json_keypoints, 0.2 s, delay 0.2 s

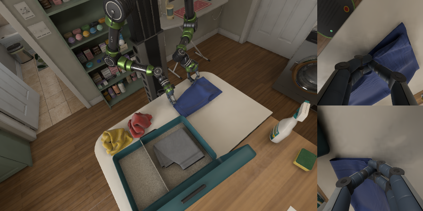R 358 -152 29, 40 0 -92, -90 17 -40, 0, tips 0 2 143, 12 4 147, -12 -6 143. L 305 102 31, 31 0 -95, 74 63 24, 0, tips 0 3 145, 12 -5 146, -12 -3 147. Base. Camera 872 -537 895, -53 27 -81, 60 79 -13
{"right": {"points": [309.7, -152.1, 138.7, 367.1, -153.6, 32.8, 349.0, -150.2, 24.9], "thumb": [0.0, 1.5, 143.0], "index": [11.5, 4.2, 146.9], "middle": [-11.5, -5.6, 143.2]}, "left": {"points": [268.5, 101.2, 145.4, 312.7, 107.8, 33.6, 298.0, 95.2, 28.8], "thumb": [0.0, 3.3, 144.6], "index": [11.5, -4.8, 146.3], "middle": [-11.5, -2.8, 146.7]}, "base": [0.0, 0.0, 0.000]}

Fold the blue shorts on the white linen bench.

{"right": {"points": [308.7, -152.4, 137.3, 366.1, -153.9, 31.4, 347.9, -150.5, 23.5], "thumb": [0.0, 12.0, 133.5], "index": [11.5, -8.3, 137.9], "middle": [-11.5, -8.1, 138.7]}, "left": {"points": [265.5, 101.1, 143.3, 310.0, 107.8, 31.6, 295.1, 95.1, 26.7], "thumb": [0.0, -12.2, 132.6], "index": [11.5, 6.7, 138.3], "middle": [-11.5, 8.7, 137.7]}}
